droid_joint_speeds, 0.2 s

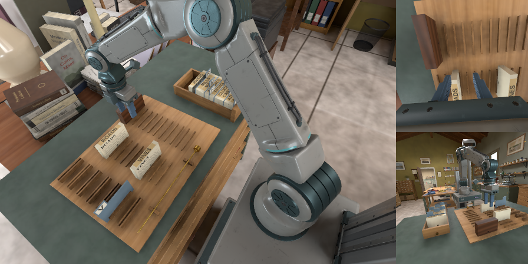R joints 21 42 27 85 -20 58 -78, 637 -35 138, 0 0 -100, -100 1 0, 44. Torso joints 566. Base. Camera 156 260 697, 32 -50 -81, -86 -52 -2

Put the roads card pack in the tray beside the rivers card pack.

[-0.41, 0.15, -0.01, -0.27, -0.03, 0.13, 0.30, 0.60, 0.000, 0.000, 0.000, 0.00]
